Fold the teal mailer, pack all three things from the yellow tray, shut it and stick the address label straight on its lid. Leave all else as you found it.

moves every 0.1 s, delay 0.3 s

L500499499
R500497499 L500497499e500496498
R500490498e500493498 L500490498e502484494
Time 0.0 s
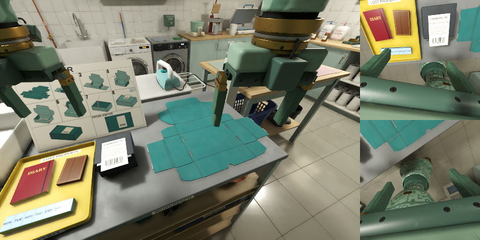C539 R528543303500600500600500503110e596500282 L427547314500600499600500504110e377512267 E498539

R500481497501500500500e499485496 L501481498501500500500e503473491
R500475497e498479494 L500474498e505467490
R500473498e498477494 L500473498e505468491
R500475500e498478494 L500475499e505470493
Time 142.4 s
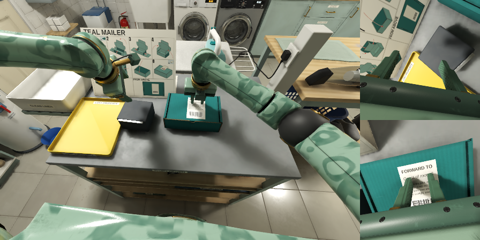C553 R515613355502597525600500491030e569570295 L448589354505586550519549415080e383520295 E506553

R499495481
R498499467
R498506473
R499508489
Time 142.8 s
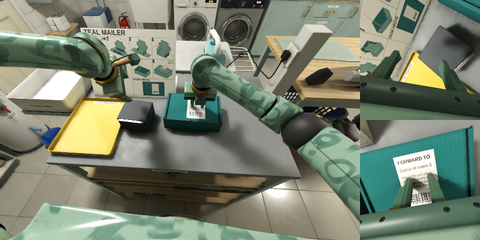C553 R515613352502597524600500491030e571570294 L448589353505586550519548415080e383520294 E506553

R500493499
R502477500499500500506
R513465498
R527463496500500500511
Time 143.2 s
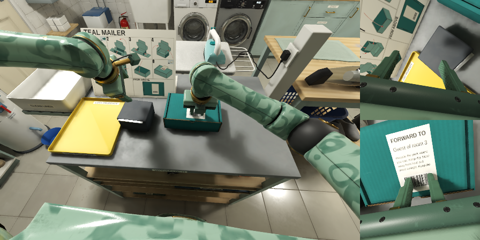C553 R514614344502597524600500491030e573572293 L448589354505586550519549415080e383520295 E506553

R541471495
R549481494500500500511e540492487
R553486493e541496482
R554487493499500499511e540494480
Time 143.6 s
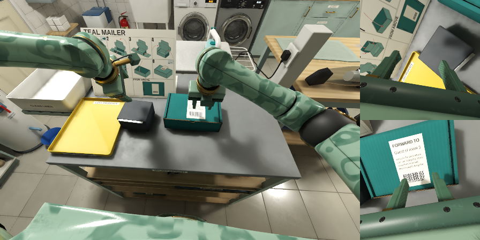C553 R522601343502597525600500491047e583564293 L448589354505586550519549415080e383520295 E506553

R554487493
R553487493500500500511
R554487493500500500500
R550488494
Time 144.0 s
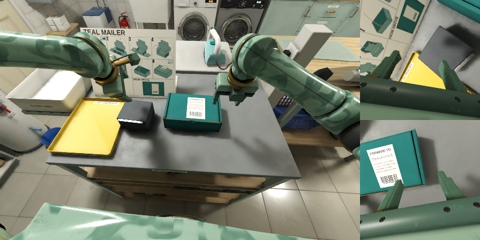C553 R544595341502597524600500491069e600561285 L448589353505586550519549415080e383520295 E506553

R531492496e516497485
hold
R501500500
hold
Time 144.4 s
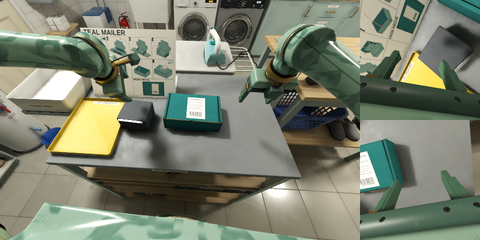C553 R565589338502597525600500492080e612558275 L448589354505586550519549415080e383520295 E506553

hold
hold
hold
hold
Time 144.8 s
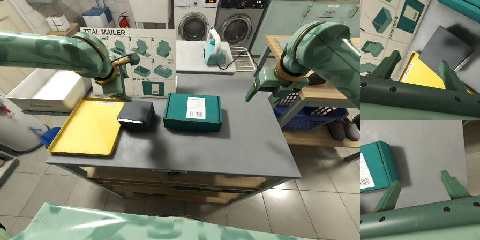C553 R566589338502597524600500492080e612559275 L448589353505586550519549415080e383520295 E506553

hold
hold
hold
hold
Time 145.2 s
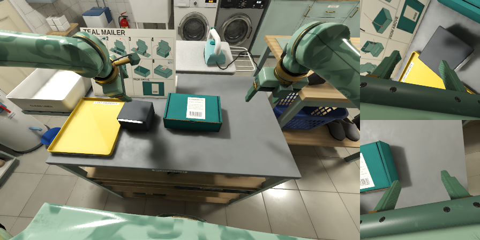C553 R566589338502597524600500492080e612559275 L448589353505586550519549415080e383520295 E506553

hold
hold
hold
hold
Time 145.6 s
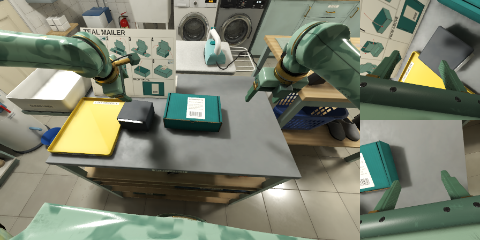C553 R566589338502597524600500492080e612558275 L448589353505586550519549415080e383520295 E506553

done
